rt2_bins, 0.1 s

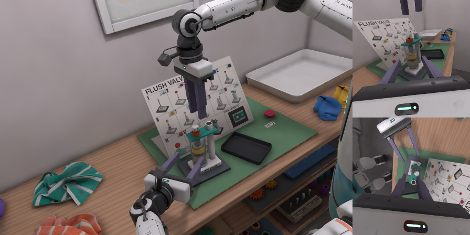R 509 -11 274, -1 0 -100, 90 -44 -1, 36. L 523 57 128, 15 -97 -21, -99 -15 0, 75. Base. Camera 163 523 682, 53 -65 -55, -83 -54 -15

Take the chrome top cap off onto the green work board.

0 131 127 125 128 128 114 183 128 128 128 128 128 128 106 128 128 128
